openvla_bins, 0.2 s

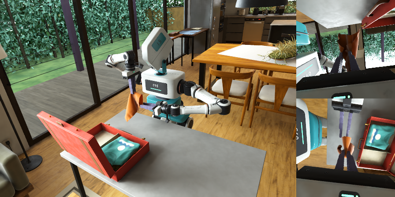R -105 -48 1411, 7 89 45, -58 40 -71, 10. L -34 49 1435, -81 -11 57, -56 41 -72, 24. Base. Camera 1672, -7 -89 -45

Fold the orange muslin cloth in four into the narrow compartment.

128 128 128 128 128 128 14 122 127 131 129 128 129 47 128 128 128
